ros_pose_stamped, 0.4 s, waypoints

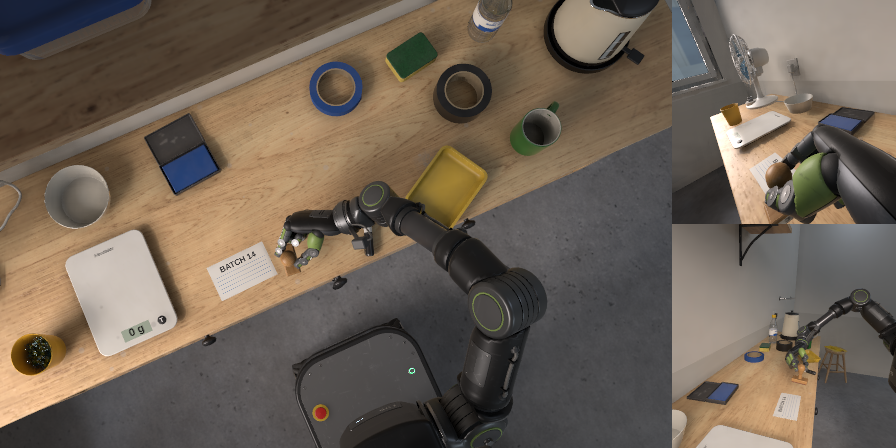R 459 25 97, -50 66 -56, 80 60 0, 15, tips 16 29 113, 18 70 113, 6 50 64, -12 46 58, -25 44 53. Camera 352 -14 1344, 10 -5 -99, -41 -91 1
pose: {position: {x: 0.4589, y: 0.0252, z: 0.0970}, orientation: {x: -0.395, y: -0.790, z: -0.210, w: 0.419}}
gripper: {position: 0.0151}
thumb: {thumb_x: 0.0160, thumb_y: 0.0289, thumb_z: 0.1132}
index: {index_x: 0.0181, index_y: 0.0703, index_z: 0.1132}
middle: {middle_x: 0.0061, middle_y: 0.0502, middle_z: 0.0638}
ring: {ring_x: -0.0121, ring_y: 0.0463, ring_z: 0.0584}
little: {little_x: -0.0253, little_y: 0.0438, little_z: 0.0535}

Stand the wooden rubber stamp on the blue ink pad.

pose: {position: {x: 0.5178, y: 0.0509, z: 0.1071}, orientation: {x: -0.512, y: -0.719, z: -0.272, w: 0.383}}
gripper: {position: 0.0002}
thumb: {thumb_x: 0.0174, thumb_y: 0.0395, thumb_z: 0.1103}
index: {index_x: 0.0189, index_y: 0.0627, index_z: 0.1122}
middle: {middle_x: 0.0061, middle_y: 0.0503, middle_z: 0.0615}
ring: {ring_x: -0.0121, ring_y: 0.0463, ring_z: 0.0560}
little: {little_x: -0.0251, little_y: 0.0438, little_z: 0.0525}
